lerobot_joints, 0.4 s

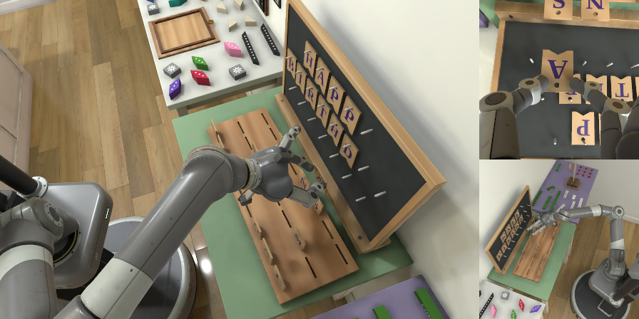R joints 58 68 105 109 -116 63 -62, 742 91 218, 75 27 -60, -34 94 0, 30, tips 0 -27 176, 30 117 163, 0 25 178, -30 117 164. Torso joints 549. Base. Camera 630 -249 851, -7 53 -85, 100 0 -8
{"j1.pos": 58.1, "j2.pos": 68.2, "j3.pos": 104.5, "j4.pos": 109.0, "j5.pos": -116.5, "j6.pos": 63.0, "j7.pos": -61.5, "grip.pos": 19, "thumb_x.pos": 0.0, "thumb_y.pos": -27.3, "thumb_z.pos": 175.7, "index_x.pos": 30.3, "index_y.pos": 116.8, "index_z.pos": 163.4, "middle_x.pos": 0.0, "middle_y.pos": 25.5, "middle_z.pos": 177.8, "ring_x.pos": -30.3, "ring_y.pos": 116.8, "ring_z.pos": 163.6, "t1.pos": 549.0, "forward.pos": 0.0, "left.pos": 0.0, "turn_left.pos": 0.0}

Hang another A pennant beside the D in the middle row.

{"j1.pos": 53.9, "j2.pos": 69.4, "j3.pos": 103.3, "j4.pos": 99.6, "j5.pos": -116.8, "j6.pos": 59.9, "j7.pos": -65.4, "grip.pos": 17, "thumb_x.pos": 0.0, "thumb_y.pos": -26.2, "thumb_z.pos": 175.5, "index_x.pos": 30.3, "index_y.pos": 116.4, "index_z.pos": 163.8, "middle_x.pos": 0.0, "middle_y.pos": 23.6, "middle_z.pos": 177.9, "ring_x.pos": -30.3, "ring_y.pos": 116.1, "ring_z.pos": 163.4, "t1.pos": 548.7, "forward.pos": -0.1, "left.pos": 0.0, "turn_left.pos": 0.0}
